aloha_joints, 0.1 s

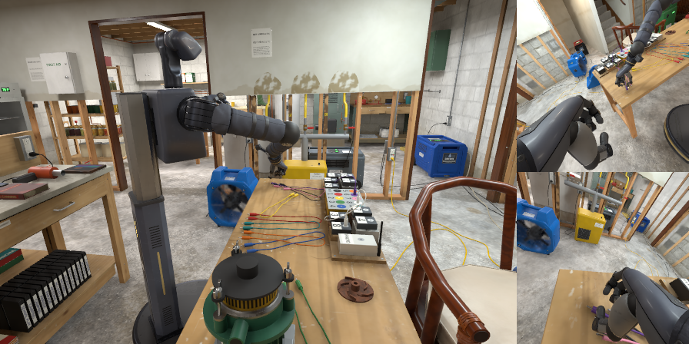R joints 75 16 -108 82 44 -35 77, 561 65 36, -10 25 -96, 93 37 0, 12, tips 17 28 107, 17 66 108, 6 44 74, -10 40 66, -21 39 60. L joints 67 73 -57 82 117 -82 -38, 499 400 272, -21 -17 -96, -64 77 0, 8, tips 17 -31 106, 18 -63 108, 6 -43 74, -10 -41 66, -22 -39 59. Torso joints 737. Base. Camera -283 -1159 532, 50 82 -30, 85 -53 -3
[1.175, 1.276, -0.995, 1.427, 2.047, -1.428, -0.663, 0.08, 0.017, -0.031, 0.106, 0.018, -0.063, 0.108, 0.006, -0.043, 0.074, -0.010, -0.041, 0.066, -0.022, -0.039, 0.059, 1.309, 0.280, -1.890, 1.438, 0.770, -0.614, 1.351, 0.12, 0.017, 0.028, 0.107, 0.017, 0.066, 0.108, 0.006, 0.044, 0.074, -0.010, 0.040, 0.066, -0.021, 0.039, 0.060, 0.737, 0.000, 0.000, 0.000]

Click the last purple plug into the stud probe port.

[1.175, 1.276, -0.995, 1.427, 2.047, -1.428, -0.663, 0.08, 0.017, -0.030, 0.106, 0.017, -0.064, 0.108, 0.007, -0.043, 0.074, -0.010, -0.041, 0.066, -0.021, -0.039, 0.059, 1.272, 0.264, -1.887, 1.408, 0.735, -0.605, 1.359, 0.12, 0.017, 0.028, 0.107, 0.017, 0.066, 0.109, 0.006, 0.044, 0.074, -0.010, 0.041, 0.066, -0.021, 0.039, 0.060, 0.737, 0.000, 0.000, 0.000]
